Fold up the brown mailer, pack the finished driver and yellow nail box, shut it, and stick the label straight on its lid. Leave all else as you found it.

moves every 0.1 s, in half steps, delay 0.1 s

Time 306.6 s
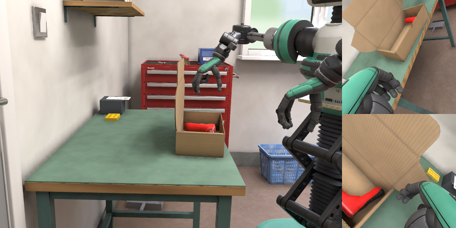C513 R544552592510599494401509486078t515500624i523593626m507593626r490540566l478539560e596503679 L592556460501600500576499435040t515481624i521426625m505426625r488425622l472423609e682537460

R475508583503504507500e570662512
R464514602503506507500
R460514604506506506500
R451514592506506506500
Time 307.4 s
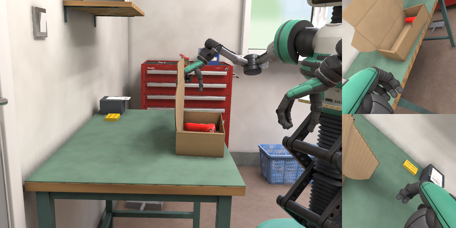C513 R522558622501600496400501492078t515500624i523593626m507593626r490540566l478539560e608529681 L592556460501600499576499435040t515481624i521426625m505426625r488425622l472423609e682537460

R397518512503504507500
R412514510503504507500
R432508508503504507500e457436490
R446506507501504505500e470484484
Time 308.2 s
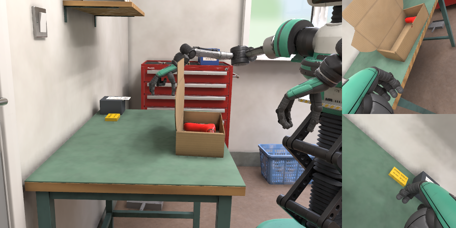C513 R492564623496600498400496497078t515500624i523593626m507594626r490540566l478539560e590525670 L592556460501600499576499435040t515481624i521426625m505426625r488425622l472423609e682537460

R398520471
R398520471501502505500
R397520473501504505500
R413516478
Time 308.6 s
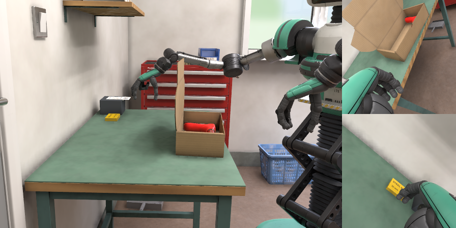C513 R471568616495600499400495497078t515500624i523593626m507594626r490540566l478539560e577531648 L592556460501600499576498435040t515481624i521426625m505426625r488425622l472423609e682537460

R452508487
hold
hold
hold
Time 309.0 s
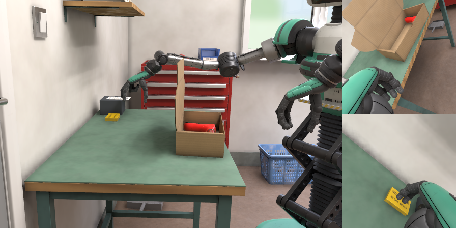C513 R465569614494600500400494498078t515500624i523593626m507594626r490540566l478539560e573530640 L592556460501600499576499435040t515481624i521426625m505426625r488425622l472423609e682537460

hold
hold
R499498502
R498498503
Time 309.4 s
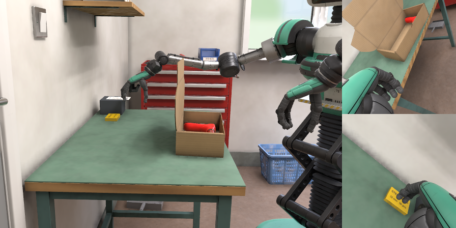C513 R465569615493600500400493498078t515500624i523593626m507594626r490540566l478539560e573530641 L592556460501600499576499435040t515481624i521426625m505426625r488425622l472423609e682537460

hold
hold
hold
B504497500
B511489500
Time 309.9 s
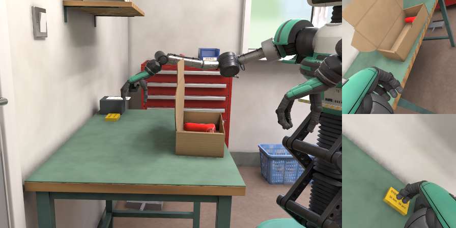C513 R464569615493600500400493498078t515500624i523593626m507594626r490540566l478539560e573530640 L592556460501600499576499435040t515481624i521426625m505426625r488425622l472423609e682537460

B520481499
R492510505500500500500 B527474499
B531470499
B532468499
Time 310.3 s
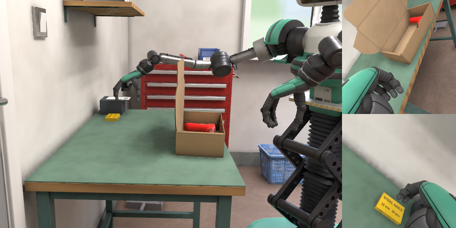C513 R450570619493600500400493498078t515500624i523593626m507594626r490540566l478539560e559530645 L577556464501600499576499435040t515481624i521426625m505426625r488425622l472423609e668537463

B531470499
R504494498 B526475499
B518483500
B509491500
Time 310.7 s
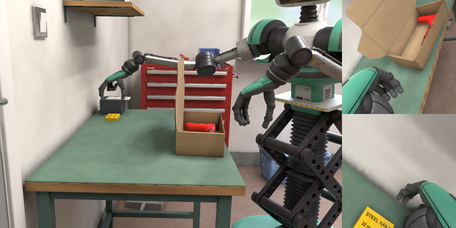C513 R435570624493600500400493499078t515500624i523593626m507594626r490540566l478539560e545530649 L562556468502600499576498434040t515481624i521426625m505426625r488425622l472423609e653537467

hold
hold
hold
hold
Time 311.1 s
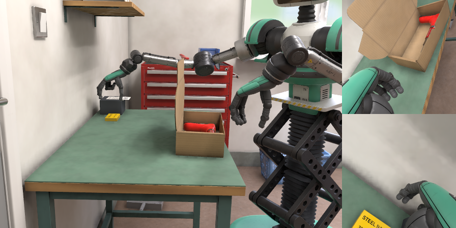C513 R436569623492600500400492498078t515500624i523593626m507594626r490540566l478539560e544530649 L562556468501600499576499435040t515481624i521426625m505426625r488425622l472423609e652537467

hold
hold
hold
R509536494500502496500
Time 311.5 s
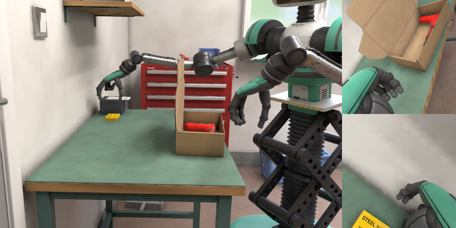C513 R435569624493600500400493498078t515500624i523593626m507594626r490540566l478539560e544530649 L562556468501600499576499435040t515481624i521426625m505426625r488425622l472423609e652537467

R513576489500504493500
R513586489500504493500
R507566492500502496500
R504550498
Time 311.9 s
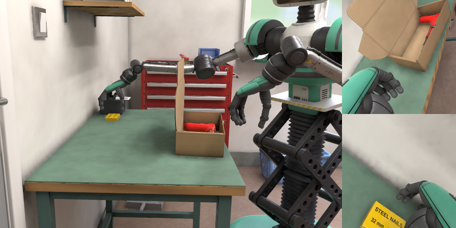C513 R438584622497600500400497501078t515500624i523593626m507594626r490540566l478539560e545534646 L562556468501600499576499435040t515481624i521426625m505426625r488425622l472423609e652537467

R503540499
R501524503
hold
hold
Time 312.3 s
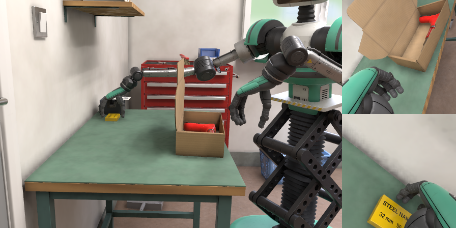C513 R438590622498600500400498501078t515500624i523593626m507594626r490540566l478539560e545535644 L562556468501600499576499435040t515481624i521426625m505426625r488425622l472423609e652537467

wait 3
Rt500506500i500497500m500495500
R500500500
Rt500506500i500497500m500495500
Rt500505500i500497500m500495500
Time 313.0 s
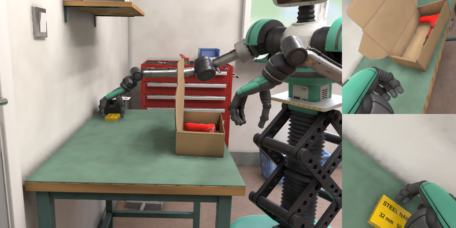C513 R438590622497600500400497501070t515505624i523590626m507589626r490540566l478539560e545535644 L562556468501600499576499435040t515481624i521426625m505426625r488425622l472423609e652537467

Rt500505500i500497500m500495500
Rt500505500i500497500m500495500
Rt500505500i500496500m500495500
Rt500504500m500495500
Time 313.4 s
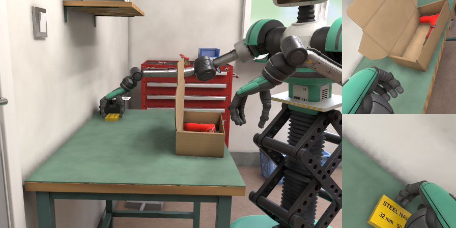C513 R438590622497600500400497501059t515511624i523587626m507583626r490540566l478539560e545535644 L562556468501600499576499435040t515481624i521426625m505426625r488425622l472423609e652537467

Rt500504500i500496500m500494500
Rt500499500i500496500m500498500
Ri500496500m500500499
Ri500496500
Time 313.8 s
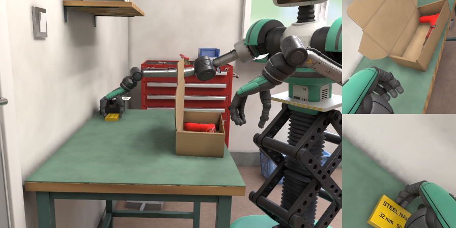C513 R438590622497600500400497501054t515512624i523582626m507580626r490540566l478539560e545535644 L562556468501600499576499435040t515481624i521426625m505426625r488425622l472423609e652537467

Ri500495500
Ri500500499
Rt500507500i500498500m500497500r500500499l501500499
Rt501515499i500495499m500494499r500500497l501500497
Rt501519498i499492499m499492499
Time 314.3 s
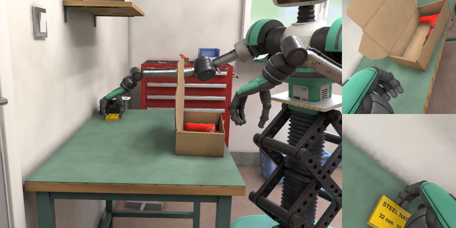C513 R438590622497600500400497501051t515513624i524579625m507579625r490540565l479539559e545535644 L562556468501600499576499435040t515481624i521426625m505426625r488425622l472423609e652537467

Rt501517498i499492499r500500497l501500497
Rt501518497i499490499m500490498r500500497l501500497
hold
Rm500491498r500500497l500500498
Rl500500498
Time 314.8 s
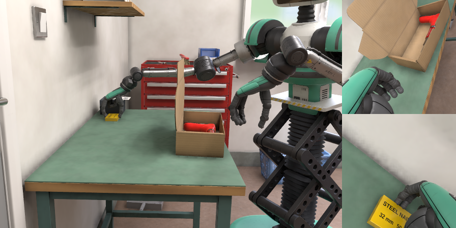C513 R438590622497600500400497501050t515514624i523579625m507579625r490540560l479539554e545535644 L562556468501600499576499435040t515481624i521426625m505426625r488425622l472423609e652537467

Rr500501497l500501498
hold
hold
Rr500501498l500501499
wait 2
R501484491r499501499l500501499
R502464485500498500500
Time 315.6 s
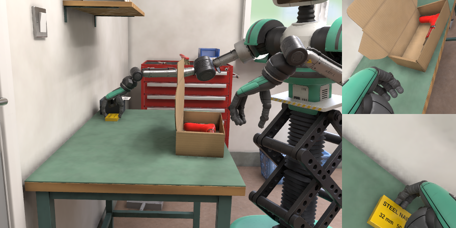C513 R438590622498600500400498501050t515514624i523579625m506579625r490542556l479541552e545535644 L562556468501600499576499435040t515481624i521426625m505426625r488425622l472423609e652537467

R518432485
R537412492500498500500
R553410497500494500500
R560422497500488500500
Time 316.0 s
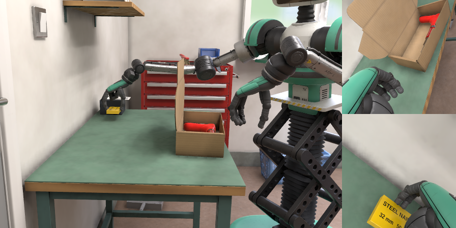C513 R442576619497600500400497499050t515514624i523579625m506579625r490542556l478542551e548534653 L562556468501600499576499435040t515481624i521426625m505426625r488425622l472423609e652537467

R573452500500478500500e535488577
R582480503501468498500
R588494504499460497500
R591494504499458497500
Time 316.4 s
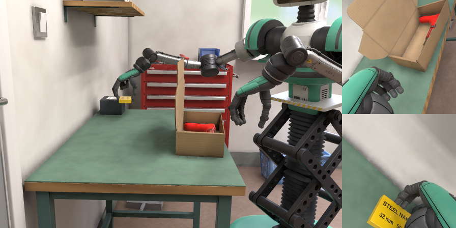C513 R458567619496600500402496482050t515514624i523579625m506579625r490542556l478542551e557531670 L562556468501600499576499435040t515481624i521426625m505426625r488425622l472423609e652537467

R591494504501460498500
R590494503501460498500
R579494501501464498500
R568494496499470497500e535454540
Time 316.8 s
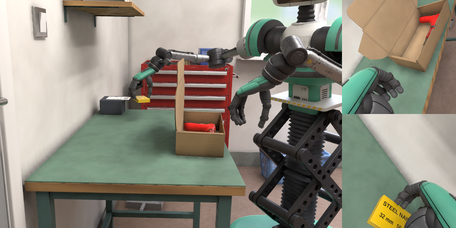C513 R476566620496600500411496455050t515514624i523579625m506579625r490542556l478542551e567518685 L562556468501600499576499435040t515481624i521426625m505426625r488425622l472423609e652537467

R561496495499472497500e539510524
R567498498498468499500
R574496501500462500500t500517498r500501500
R581496502500460500500
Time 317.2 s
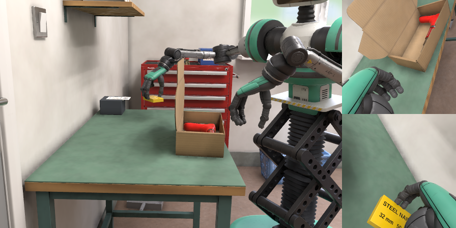C513 R489566620496600499422496437050t515514624i523579625m506579625r490542556l478542551e576525689 L562556468501600500576499435040t515481624i521426625m505426625r488425622l472423609e652538467

R582496500503460499500
R580498499503460499500
R579498496501460498500
R579500496501460498500
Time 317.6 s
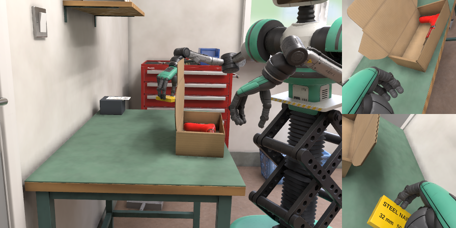C513 R506565620495600499443496418050t515513624i523578625m506579625r490543556l478542551e587533690 L562556468501600499576499435040t515481624i521426625m505426625r488425622l472423609e652538467

R578498498500460500500
R578498498500460500500
R578498495501460498500
R574500475501466498500e521498504
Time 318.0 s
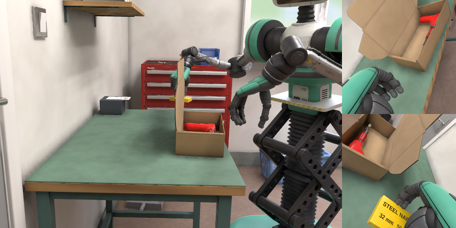C513 R522565619495600498468497405050t515513624i523578625m506579625r490543556l478542551e596538690 L562556468501600499576499435040t515481624i521426625m505426625r488425622l472423609e652538467

R570498449501472498500
R566498425501478498500
R560496412500482500500
R537496401500488500500
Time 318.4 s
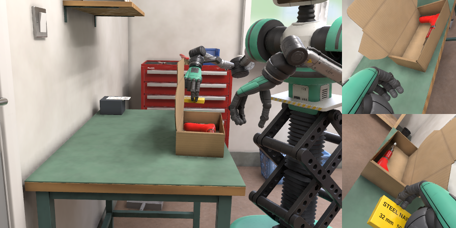C513 R536565608496600498487498401050t515513624i523578625m506579625r490543556l478542551e594535690 L562556468501600499576499435040t515481624i521426625m505426625r488425622l472423609e652537467

R511496397
R496498418e401426494
R492498444e428432492
R494498459e447440491
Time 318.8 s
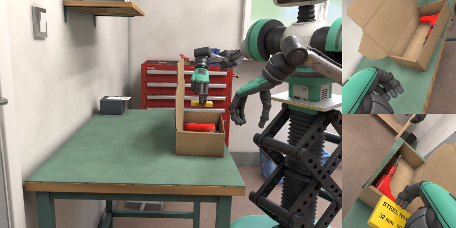C513 R539564589496600499491499400050t515513624i523578625m506579625r490543556l478542551e574522689 L562556468501600499576498435040t515481624i521426625m505426625r488425622l472423609e652538467

R495494462e453452485
R493498465498502499500e462492477
R487498455e471556464
R487498429t502518497e465608430
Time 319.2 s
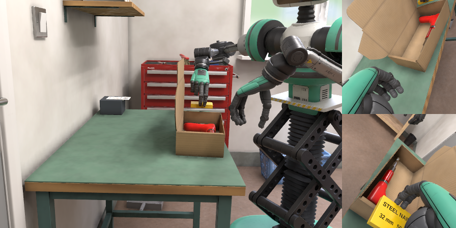C513 R538564581497600499490498400050t515513624i523578625m506579625r490543556l478542551e566520684 L562556468501600499576499435040t515481624i521426625m505426625r488425622l472423609e652537467

R486498403
R486498388499500502500
R484500387
R484500387
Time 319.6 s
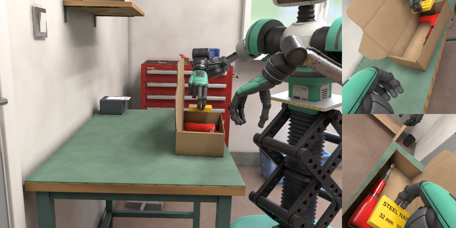C513 R535564561497600498491498400050t515514624i523578625m506579625r490543556l478542551e557541661 L562556468501600499576498435040t515481624i521426625m505426625r488425622l472423609e652537467

R483500389
R483500389
R481504393
R479520399
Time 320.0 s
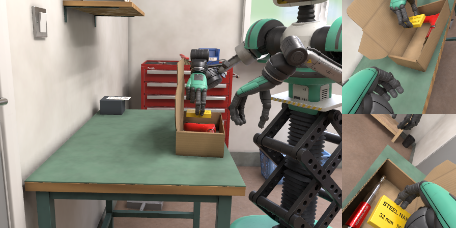C513 R532565538497600499491498400050t515514624i523578625m506579625r490543556l478542551e551546637 L562556468501600499576498435040t515481624i521426625m505426625r488425622l472423609e652537467

R479534415
R485526451
R493510484
hold
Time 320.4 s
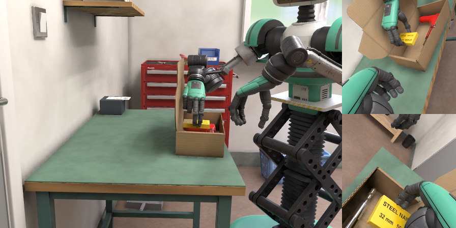C513 R529570523497600499491498400050t515514624i523578625m506579625r490543556l478542551e550546626 L562556468501600499576499435040t515481624i521426625m505426625r488425622l472423609e652537467

hold
hold
R497506501
R495540497
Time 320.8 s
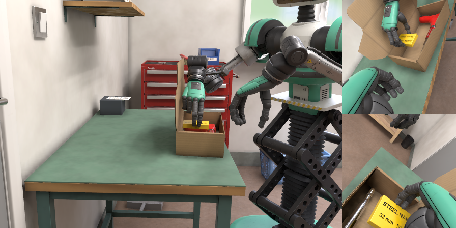C513 R529570523496600498490497400050t515514624i523578625m506579625r490543556l478542551e551547626 L562556468501600499576499435040t515481624i521426625m505426625r488425622l472423609e652537467

R491574495499502502500
R494580494500502500500
R495562497
R497546498498500499500
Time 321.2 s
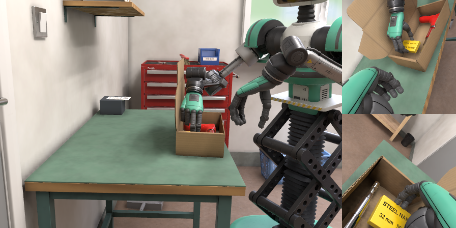C513 R527583522497600498490498401050t515514624i523578625m506579625r490543556l478542551e554551627 L562556468501600499576499435040t515481624i521426625m505426625r488425622l472423609e652537467

R498534499498500499500
R500518500
hold
hold
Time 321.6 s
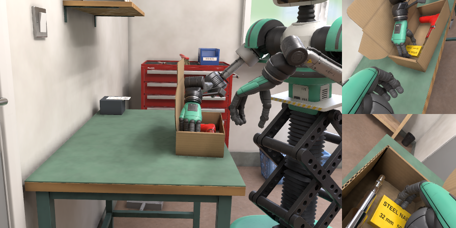C513 R527588522497600497489497401050t515513624i523578625m506578625r490543556l478542551e555552627 L562556468501600499576499435040t515481624i521426625m505426625r488425622l472423609e652537467

hold
R502506501501500498500t500509499i500496499m500496499
R502504501t500501500i500500501m500500501
Rt500499500i500501500m500501500
R500502500t500499500i500502500m500502500
Rt500498500m500502499
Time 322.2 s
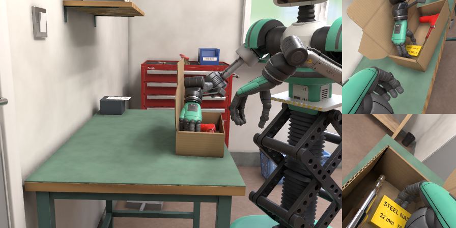C513 R527589522498600497489497401053t515511624i523580626m506580625r490543556l478542551e555552627 L562556468501600499576499435040t515481624i521426625m505426625r488425622l472423609e652537467

Rt500498500i500503500m500503500
Rt500494500i500507500m500506500r500498503l500499503
Rt500496500m500506500r500497504
Rm500504500r500498506l501498506
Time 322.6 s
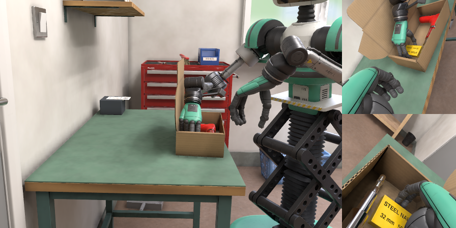C513 R527589522498600497489497401062t515507624i523585625m506584625r490542558l478541552e555552626 L562556468501600499576499435040t515481624i521426625m505426625r488425622l472423609e652537467

R500496500
R502482501l500500503
R503464502r500500502l500500502
R505438503r500500502l500500502
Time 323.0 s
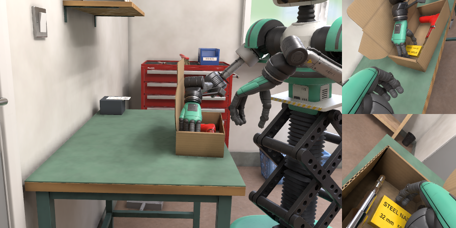C513 R527586522498600497489497401066t515506624i523587625m506587625r490540563l478540557e554551627 L562556468501600499576499435040t515481624i521426625m505426625r488425622l472423609e652537467

R510420503501502503500r500500502
R512414507499504502500r500500502
R514422511495508497500
R515438518489516491500
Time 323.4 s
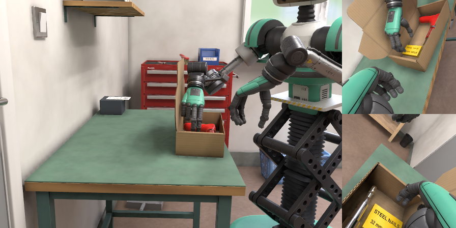C513 R529571523497600496487496401066t515506624i523587625m506587625r490540565l478539559e551548627 L562556468501600499576499435040t515481624i521426625m505426625r488425622l472423609e652537467

R515452521484524488500
R514460523482526487500
R514464523484526488500
R510478515489516491500
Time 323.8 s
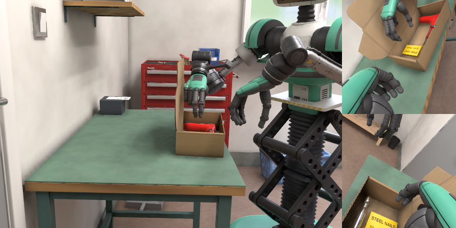C513 R532561527503599485471487405066t515506624i523587625m506587625r490540566l478539559e554550634 L562556468501600499576499435040t515481624i521426625m505426625r488425622l472423609e652537467

R504492505496506495500
hold
hold
hold
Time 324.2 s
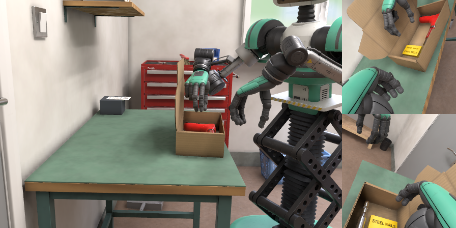C513 R533559528505598482465485407066t515506624i523587625m506587625r490540566l478539559e554550635 L562556468501600499576499435040t515481624i521426625m505426625r488425622l472423609e652537467

hold
B500502497
B498507490
B495515479
B493524468
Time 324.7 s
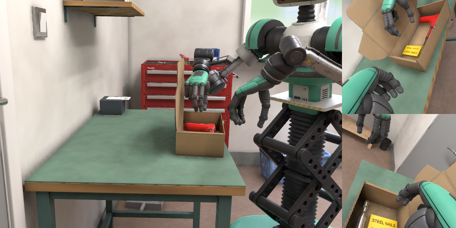C513 R533559529505598482464485408066t515506624i523587625m506587625r490540566l478539559e558550635 L561556469502600499574498433040t515481624i521426625m505426625r488425622l472423609e651537465

B492532457
B490539448
B488544440
B488548435
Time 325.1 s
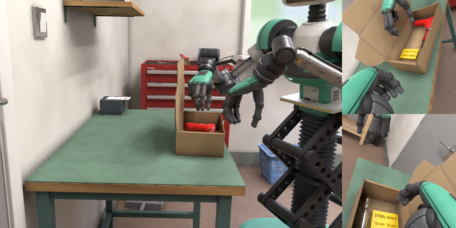C513 R537559534503598481452485414066t515506624i523587625m506587625r490540566l478539559e577550636 L556556470501600499565498424040t515481624i521426625m505426625r488425622l472423609e645537454

B488551431
B487553428
B487554428
B487552430
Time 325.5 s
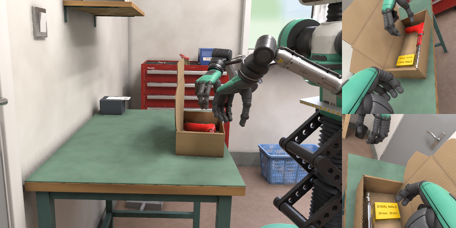C513 R543559540499598481436485425066t515506624i523587625m506587625r490540566l478539559e603550632 L550556474501600499549499413040t515481624i521426625m505426625r488425622l472423609e633537440

B488549435
B489544441
B490538448
B491531456
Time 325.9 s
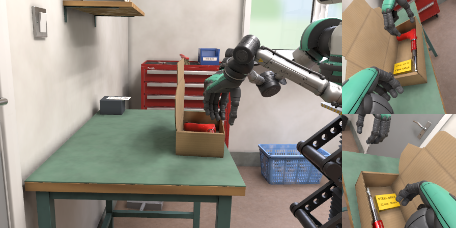C513 R550559544495598482423485438066t515506624i523587625m506587625r490540566l478539559e624550624 L544556477501600499532499405040t515481624i521426625m505426625r488425622l472423609e621537430

B493524467
B495516479
B498507490
hold
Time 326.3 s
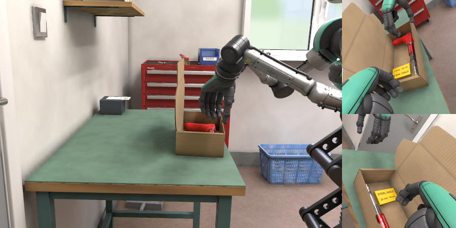C513 R554559545494598482418485444066t515506624i523587625m506587625r490540566l478539559e632550620 L542556480501600499524499403040t515481624i521426625m505426625r488425622l472423609e615537427

hold
hold
hold
hold
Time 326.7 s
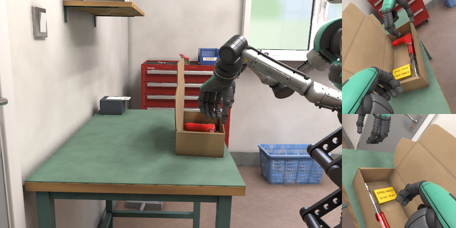C513 R553559546494598482418485445066t515506624i523587625m506587625r490540566l478539559e632550621 L542556481501600499524498403040t515481624i521426625m505426625r488425622l472423609e615537427

R500498500
hold
hold
hold
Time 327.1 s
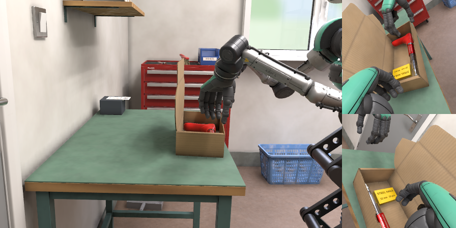C513 R553559546494598482418485445066t515506624i523587625m506587625r490540566l478539559e632550621 L542556480501600499524499403040t515481624i521426625m505426625r488425622l472423609e615537427

hold
Li500498501m499499500
Lt499506501i500491502m500495501r500504498l501501500
Lt499517502i501483502m500485502r501521488l503513497
Lt500526500i502474499m502476501r502534467l506532484
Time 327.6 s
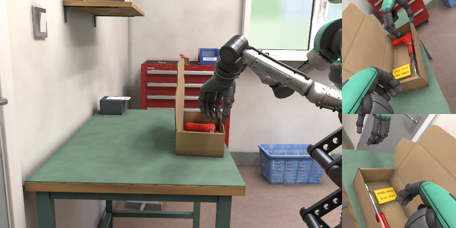C513 R553559546494598482418485444066t515506624i523587625m506587625r490540566l478539559e632550621 L542556480501600499524499403055t515488626i522416627m504420626r488433618l473427609e615537427

Lt500524497i502481498m502474499r502528452l506536462
Li501487497r502512460l503522457
Lt500507498l501506472
Lr500499494
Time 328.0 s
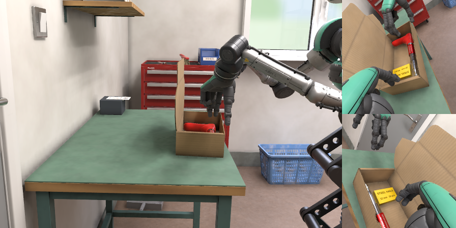C513 R553559546494598482418485444066t515506624i523587625m506587625r490540566l478539559e632550621 L542556480501600499524499403096t515511623i523395625m506395626r490460568l478462564e615537427

Lr500500498l501500498
R501498505497504501500t500496500i500505500m500505500 L500498500503494499500l501500498
R499496518490512501500t500490500i500510500m500510500 L497498501511482497500r500500499
R498494527484520500500t500486500i500511501m500515501 L497496501518472494500l500500498
